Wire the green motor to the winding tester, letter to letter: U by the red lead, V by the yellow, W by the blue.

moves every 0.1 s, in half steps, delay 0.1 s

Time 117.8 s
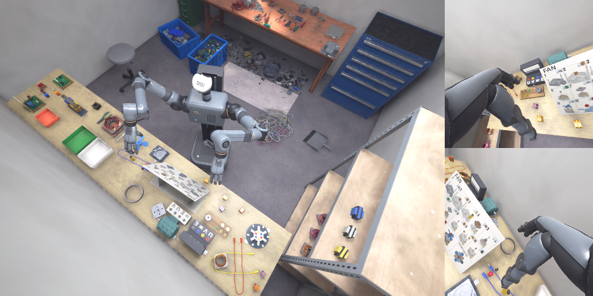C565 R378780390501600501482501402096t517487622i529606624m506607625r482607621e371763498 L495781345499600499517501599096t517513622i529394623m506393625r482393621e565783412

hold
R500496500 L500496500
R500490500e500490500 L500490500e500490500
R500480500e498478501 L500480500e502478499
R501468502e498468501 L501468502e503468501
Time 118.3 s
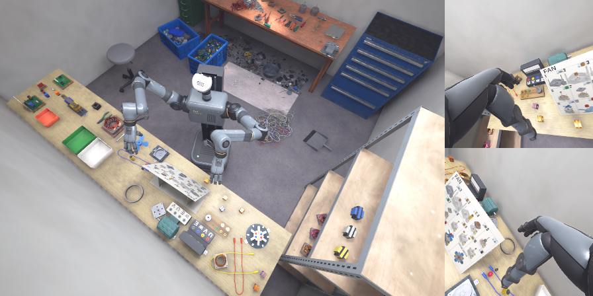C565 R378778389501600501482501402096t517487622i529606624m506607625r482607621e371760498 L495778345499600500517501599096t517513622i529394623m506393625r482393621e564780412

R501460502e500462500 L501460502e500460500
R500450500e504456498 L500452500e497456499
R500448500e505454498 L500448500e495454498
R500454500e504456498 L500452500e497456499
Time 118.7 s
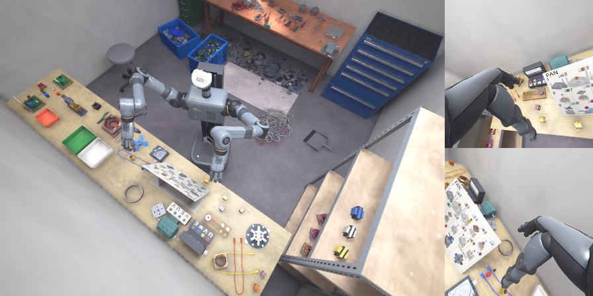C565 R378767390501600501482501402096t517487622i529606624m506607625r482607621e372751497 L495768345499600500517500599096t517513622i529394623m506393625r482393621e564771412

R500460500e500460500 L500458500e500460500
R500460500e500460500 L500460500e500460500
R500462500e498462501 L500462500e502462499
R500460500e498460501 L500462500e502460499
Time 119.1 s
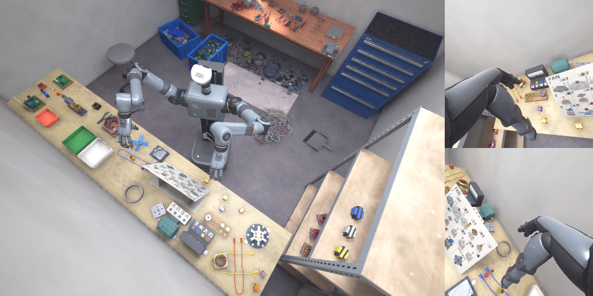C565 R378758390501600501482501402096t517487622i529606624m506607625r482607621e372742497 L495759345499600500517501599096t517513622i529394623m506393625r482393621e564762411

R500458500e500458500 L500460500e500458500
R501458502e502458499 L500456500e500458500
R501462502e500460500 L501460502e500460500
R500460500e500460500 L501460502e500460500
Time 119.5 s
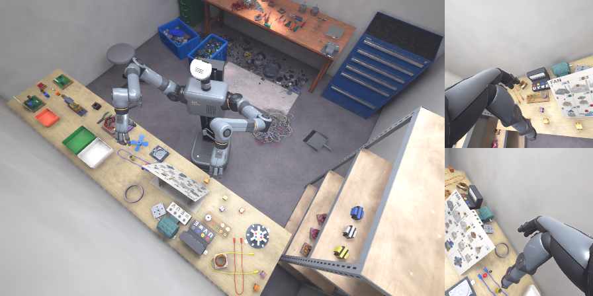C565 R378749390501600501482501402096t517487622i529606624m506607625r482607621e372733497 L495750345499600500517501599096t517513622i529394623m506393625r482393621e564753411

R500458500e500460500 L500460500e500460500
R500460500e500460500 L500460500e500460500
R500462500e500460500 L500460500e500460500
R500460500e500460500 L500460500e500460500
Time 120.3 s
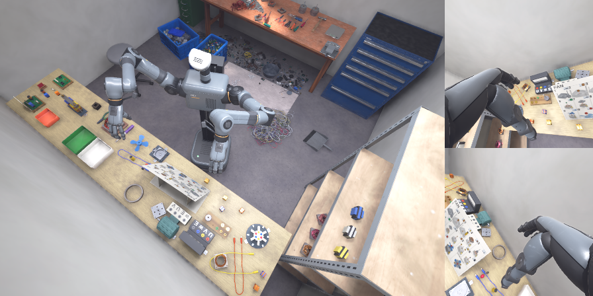C565 R378731390501600501482501402096t517487622i529606624m506607625r482607621e372715497 L495732345499600500517501599096t517513622i529394623m506393625r482393621e564735411

R500474500e495466502 L501472502e505464502
R500482500e496478502 L501482502e504478500
Le500492500
hold
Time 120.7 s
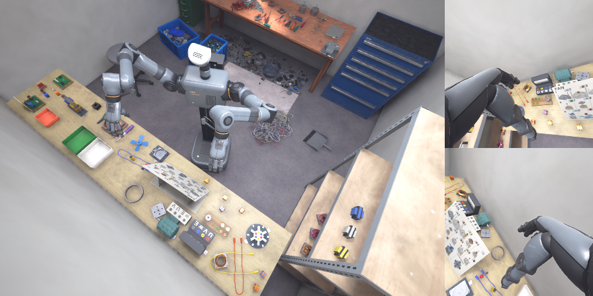C565 R378727390501600501483501402096t517487622i529606624m506607625r482607621e371710498 L495728346499600499517501599096t517513622i529394623m506393625r482393621e565730412

hold
hold
hold
R501498502
Rm500493500r500499500
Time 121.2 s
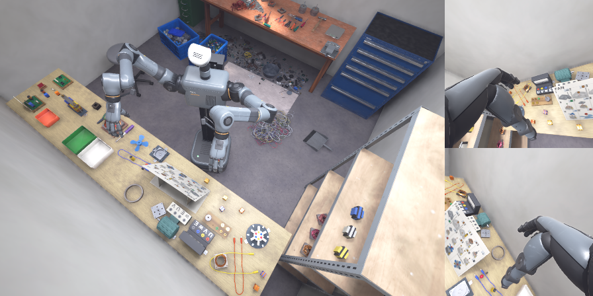C565 R378727390501600501482501402096t517487622i529606624m506607625r482607621e371710498 L495728345499600500517501599096t517513622i529394623m506393625r482393621e565730412

Rm500467495r502480501
Rm500444474r504448488
Ri500499500m500448458r505437459
Rm500470460r503456448
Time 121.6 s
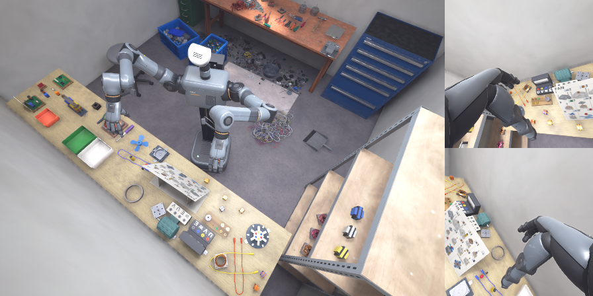C565 R378727390501600501482501402080t517487622i529606624m506562611r485570617e371710498 L495728345499600500517501599096t517513622i529394623m506393625r482393621e565730412

Rr501483459
Rm500497492
Rm500499494r500500494
Lt508495502i500501500m500508500r500505500
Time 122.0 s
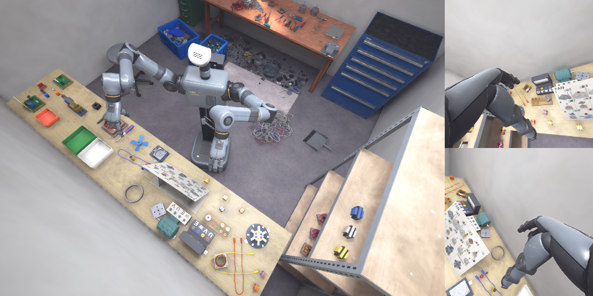C565 R378727390501600501482501402071t517487622i529605624m506544579r487540569e371710498 L495728346499600499517501599096t517513622i529394623m506393625r482393621e565730412

Lt506486502i500505501m500517501r501513502
Lt504474504i498516504m500516501r502516503
Lt500467502i498516503m500512501r502516502
Lt501468499i498516502m500516498r501516501
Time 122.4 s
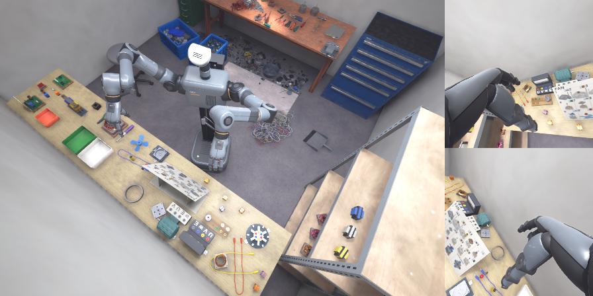C565 R378727390501600501482501402071t517487622i529605624m506544575r487540567e371710498 L495728345499600499517501599072t523495625i528404626m506409626r483407623e565730412

Li499515501m500516498r501516500
Li499514500m500516497r501516498
Li499511499m500515495r501516497
Li499507499m500515495r501515496
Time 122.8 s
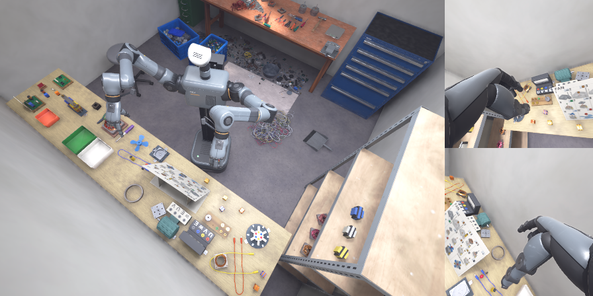C565 R378727390501600501482501402071t517487622i529605624m506544575r487540567e371710498 L495728345499600499517501599027t524468624i526423627m506427623r485427623e565730412

Li500505499m500514494r501515495
Li500505498m500513493r501514494
Lm500513492r501514494
Lm500512492r501513493
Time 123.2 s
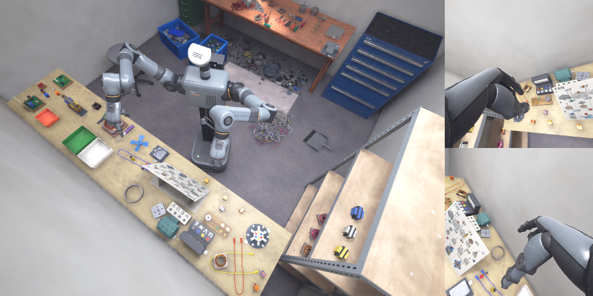C565 R378727390501600501482501402071t517487622i529605624m506544575r487540567e371710498 L495728346499600499517501599013t524467624i526431625m506445615r487445616e565730412

R497502499t500503501i499492502 L498498501i500501500m500511491r501512492
R489516496496500495500t500508502i499487502 L495492502498508501500m500510490r501512491
R481536491490502491500t500511502i499484499 L490482507496516500500m500510490r501511491
R471558489485504487500t500510501i499489495 L485474511496522500500m500509489r501510490
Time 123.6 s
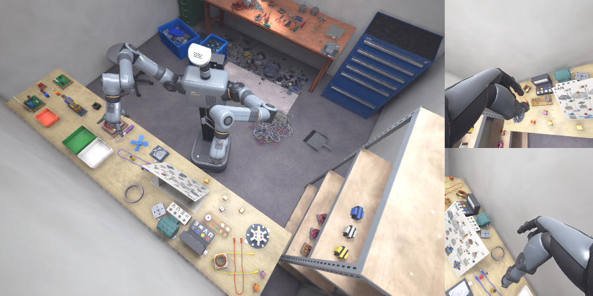C565 R377730389503600499482499402061t517492623i528595625m506544575r487540567e368714499 L495727346499600499521502598006t524467624i525432625m506459603r488461607e564730412

R463574486483504486500t500510498i499490489 L480468513494528501500m500508489r501509489
R461586482485506485500t500510493i499489486 L479470516492534501500m500507489r501509489
R465594481487508486500t500511488i499489489 L483472516489536500500m500506489r500508489
R469598481491512489500t500512486i499490494e457618493 L491480515487536501500m500504490r500506489
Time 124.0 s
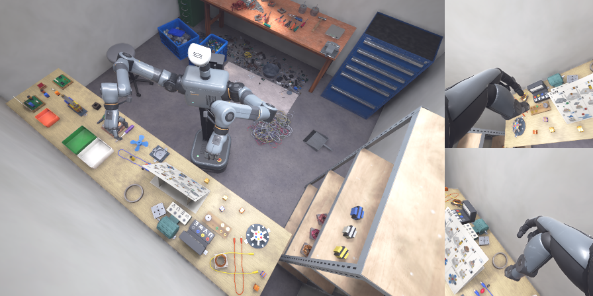C565 R370747385513598487477490403038t517506620i527579612m506544575r487540567e354738498 L491720349498600493543507590000t524467624i525432625m506469590r489472593e564729412

R474598481494514492500t500511489i499490498 L496486515488536503500m500501492r500503492
R477600484498514495500t500511494i499495499 L503494516488536503500m500499494r500501494
R481600487498514496500t500510498i500496500 L505500515487536501500m500498495r500500495
R481598487501516497500t500504500 L505506515486536502500m500498496r500499495
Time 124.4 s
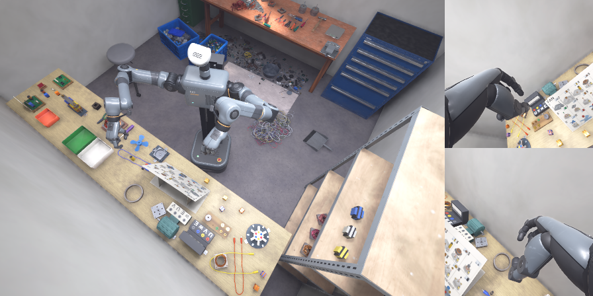C565 R364769381517597482467488406020t517520608i526569609m506544575r487540567e351752499 L490718352494599484565515574000t524468624i525432625m506471580r489477583e569732413

R482602488504518500500 L505512515486536502500m500498496r500499496
R487602490505520502500t500501500i500499500e501490497 L510520513486534502500m500498496r500499496
R492600493506520504500t500502500e500496489 L515524513483534501500m500498496r500498496
R493600494509520505500t501503499i500495499m500500499r500500499e495528478 L517530514483534501500m500498496r500498496e542524530
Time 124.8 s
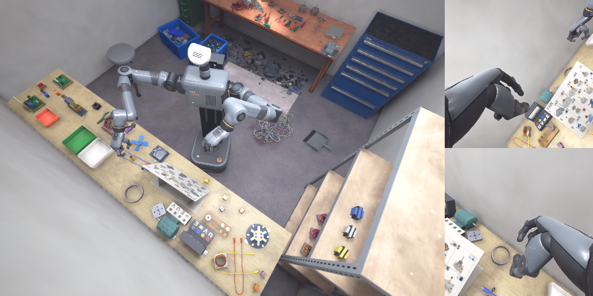C565 R361791378514597483454491412015t517523608i526567609m506544575r487540567e351752498 L491721355488596475582524552001t524468624i525432625m506468574r489475577e576738417

R496602495510522507500t500501500i500499500m500500501 L519536513483534501500m500497496r500498496e543524533
R497604499510522509500i500501500m500500501 L519542513483532501500m500497496r500498496e541530532
R500604500513522510500m500500501 L521546513480532500500m500497497r500498496
R505606502514524511500 L524550515480532500500m500497497r500498496
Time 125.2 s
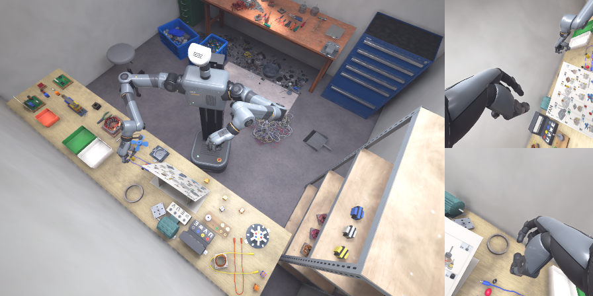C565 R359814378507599489441495420013t517525608i526566609m506544575r487540566e350767492 L495729357480592465592530526003t524468624i525432625m506464569r488473572e585744425

R509604505515524513500 L527554516480532500500m500497497r500498496
R512602508515524513500 L529558516479532498500m500497497r500498496
R513602510513522514500 L527562516477530497500r500497496
R512602512509514509500 L525564517476530495500r500497497
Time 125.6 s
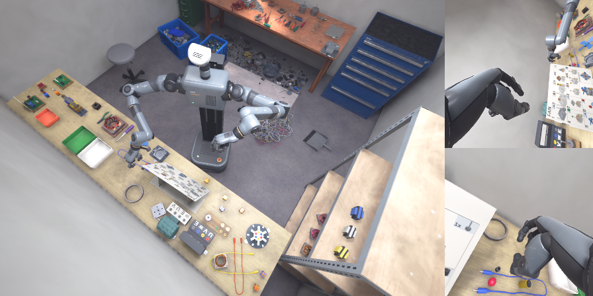C565 R361837380496600500428497431014t517525608i526567609m506544575r487540566e354784483 L500741360471585456595531498005t524468624i525432625m506461565r488470567e593750435

R514600516e515542495 L524564520478530495500r500497497
R513590518 L520556520480526494500r500497497e518512536
R512576517 L517550519482522495500r500497497
R510558513 L513538514485516496500r500497497
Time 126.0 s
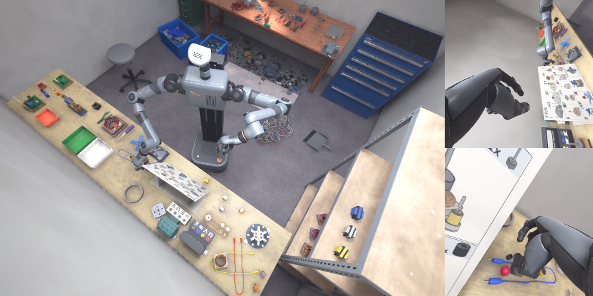C565 R364857383493600503425497434014t517525608i526567609m506544575r487540566e357792483 L505754364465578448593524474005t524468624i525432625m506460565r487466563e598753443

R509540509 L510526509489510496500r500497497
R503520503 L504512505497506497500
R501506502 L501504502
hold
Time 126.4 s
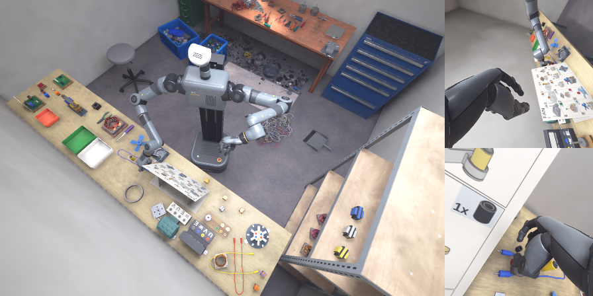C565 R366865385493600502425497434014t517525608i526567609m506544575r487540566e358795484 L507759366463576446592521465005t524468624i525432625m506460565r487463559e599755445

L500500500500500500500
hold
R500500500
R499506498
R499514498
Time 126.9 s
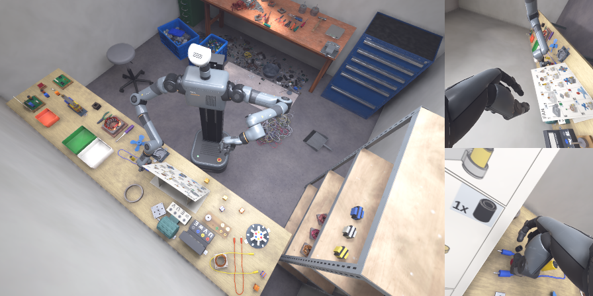C565 R365865385493600502425497434014t517525608i526567609m506544575r487540566e359795484 L507759366463576446592521465005t524468624i525432625m506460565r487463559e599755445

R500522496
R500528496
R499532494
R499534494501502502500
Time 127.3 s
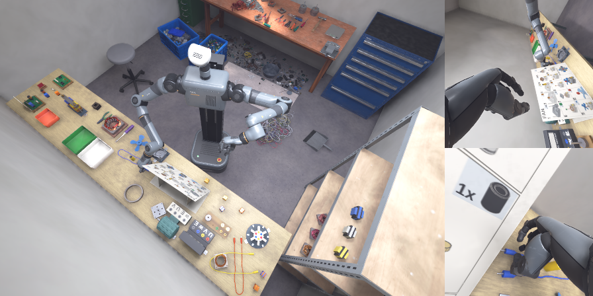C565 R365870384493600502425497434014t517525608i526567609m506544575r487540566e361798482 L507759366463576446592521465005t524468624i525432625m506460565r487463559e599755445

R500532496e510510489
R499528498500500500500
R500520500
R501514502
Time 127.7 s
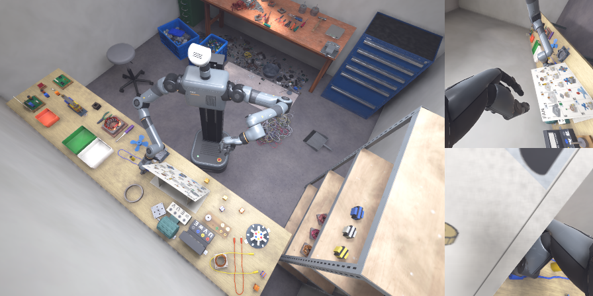C565 R365877383493600503424497435014t517525608i526567609m506544575r487540566e363801481 L507759366463576446592521465005t524468624i525432625m506460565r487463559e599755445

R500506500
R500502500
hold
hold
R500502500r500500501
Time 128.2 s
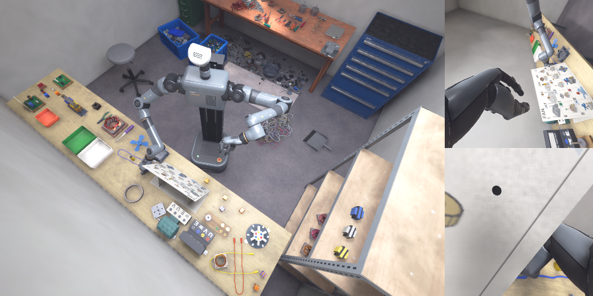C565 R365878383493600503424497435014t517525608i526567609m506544575r487540566e363801481 L507759366463576446592521465005t524468624i525432625m506460565r487463559e599755445

R500508500
R500512500
R500500500
hold
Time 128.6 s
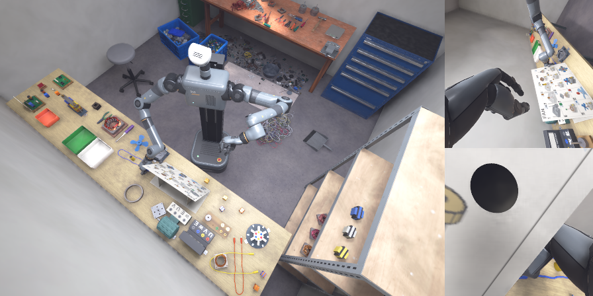C565 R365878383493600503424496435014t517525608i526567609m506544575r487540567e363801480 L507759366463576446592521465005t524468624i525432625m506460565r487463559e599755445

hold
hold
hold
hold
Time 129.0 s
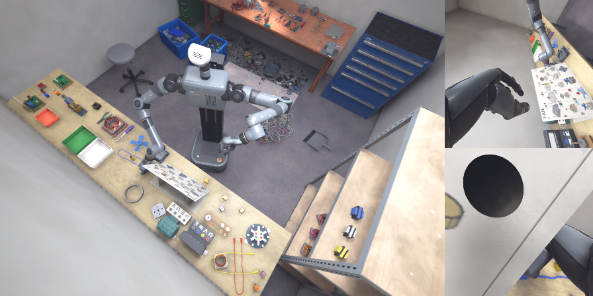C565 R365878383493600503424497435014t517525608i526567609m506544575r487540567e363801480 L507759366463576446592521465005t524468624i525432625m506460565r487463559e599755445

hold
Rr500501499
hold
R500500500501498502500t500501500
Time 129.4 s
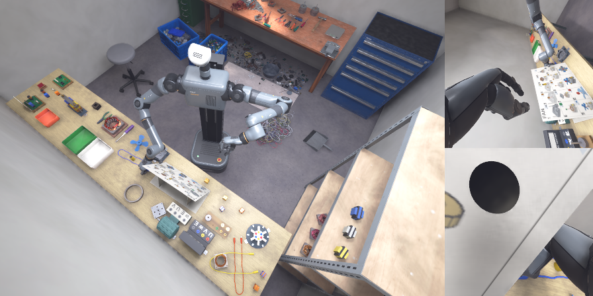C565 R365878383493600503424497435014t517525608i526567609m506544575r487541566e363801481 L507759366463576446592521465005t524468624i525432625m506460565r487463559e599755445

R500500500503494507500t501506498i500495498m500500498r500500499
R500498500506490513500t501513495i499488494m500500497r500500497
R500498500506484519500t502520491i498482490
R499498498508482523500t502518492i499485492m500500497r500500497
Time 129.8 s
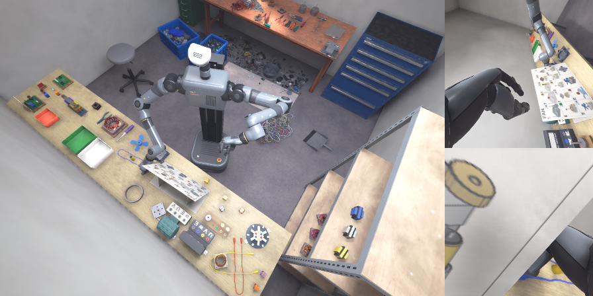C565 R365878383483598506430492429000t518537604i525556603m506544573r487541564e363801479 L507759366463576446592521465005t524468624i525432625m506460565r487463559e599755445

R499498498508482523500t499492503i500508505m500500502r500499503
R501498497506484519500
R502500499507490515500i501510506
R500498500504494509500t499494503
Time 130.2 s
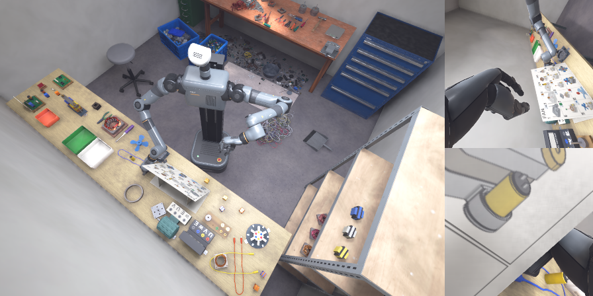C565 R364878383468594508440487421006t517531606i525563608m506544574r487540567e364801477 L507759366463576446592521465005t524468624i525432625m506460565r487463559e599755445

hold
Rt500499501
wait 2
R500502500
R500506500
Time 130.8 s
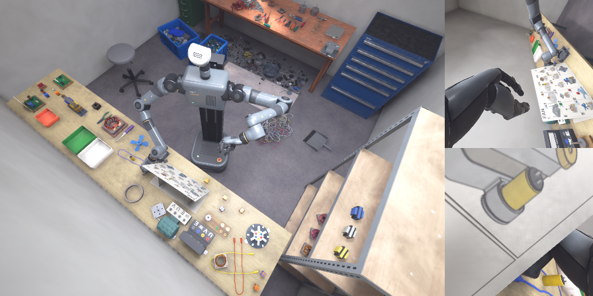C565 R364878383467594508442486420009t517529608i525564609m506544575r487540567e364801477 L507759366463576446592521465005t524468624i525432625m506460565r487463559e599755445

R501510502
R501510502
R500510500
R500510500
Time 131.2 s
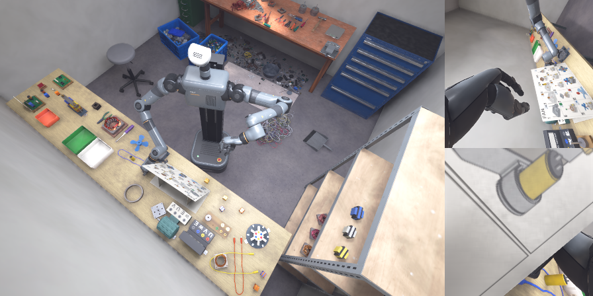C565 R364880383467594508442486420009t517528607i525564609m506544575r487540567e364802477 L507759366463576446592521465005t524468624i525432625m506460565r487463559e599755445

R500500500
hold
hold
hold
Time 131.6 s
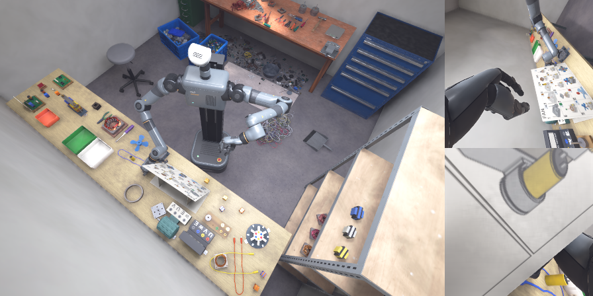C565 R364880383467594508442487420009t517528607i525564609m506544575r487540567e364802477 L506759366463576446592521465005t524468624i525432625m506460565r487463559e599755445

hold
hold
Rt500501500i500499500
Rt500505500i499495500
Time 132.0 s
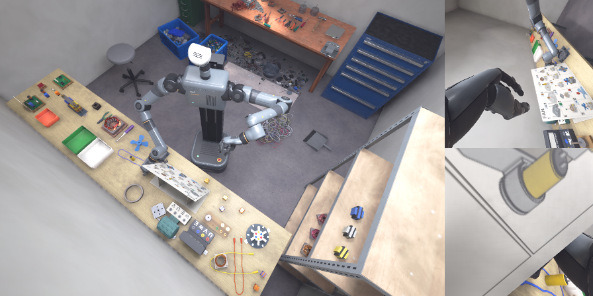C565 R364880383467594508442486420009t517529607i525564609m506544575r487540567e364802477 L507759366463576446592521465005t524468624i525432625m506460565r487463559e599755445

hold
Ri499495500
Ri499495500
Rt500499500i500499500
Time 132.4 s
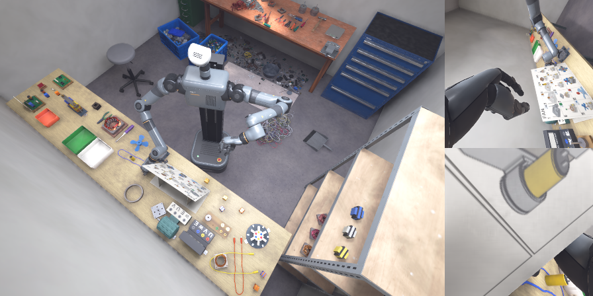C565 R364880383467594508442486420001t517533607i525558609m506544575r487540567e364802477 L507759366463576446592521465005t524468624i525432625m506460565r487463559e599755445

Ri500498499r500500499
R500502500t501503498i500497497m500500497r500500497
R500504500t501505497i499495496
Rm500500497r500500497
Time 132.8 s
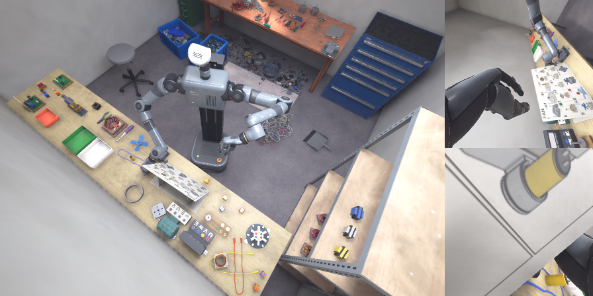C565 R364880383467594508442486420001t517533607i525557608m506544572r487540564e365802477 L507759366463576446592521465005t524468624i525432625m506460565r487463559e599755445

R500504500t501505499i499495499m500500497r500500497
Rm500500497r500500497
Rm500500497r500500497
Rt502506498i500495497m500500497r500500497
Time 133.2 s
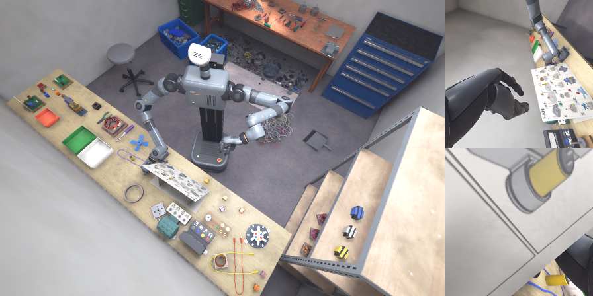C565 R364880383467594508442486420000t517533607i525556608m506544569r487540561e365803477 L507759366463576446592521465005t524468624i525432625m506460565r487463559e599755445

Rm500500497
Rt502507498i500494497m500500497r500501498
Rt502506498m500500497r500501498
hold
hold
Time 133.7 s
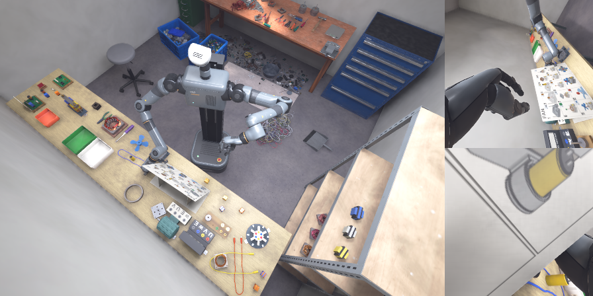C565 R364880383467594508442486420000t517534606i525556608m506544565r487541558e365803477 L507759366463576446592521465005t524468624i525432625m506460565r487463559e599755445

R498488501496498495500m500501499r500501499
R496470502491498489500
R492450506486498482500
R483438512479496479500
